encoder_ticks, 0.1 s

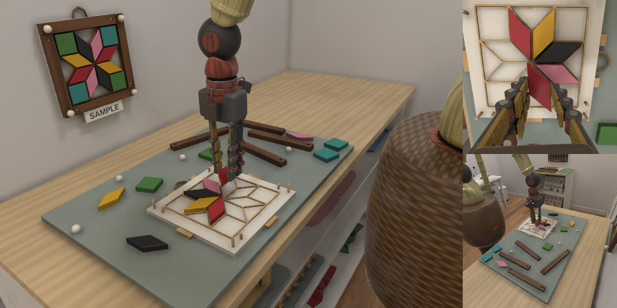R joints -21 17 34 105 2 25 -78, 478 172 91, 0 1 -100, 99 12 0, 32. Torso joints 292. Base. Camera 17 667 477, 59 -66 -46, -76 -65 -4
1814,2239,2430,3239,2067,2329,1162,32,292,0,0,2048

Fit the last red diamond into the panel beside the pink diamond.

1825,2255,2440,3232,2043,2306,1200,0,292,0,0,2048
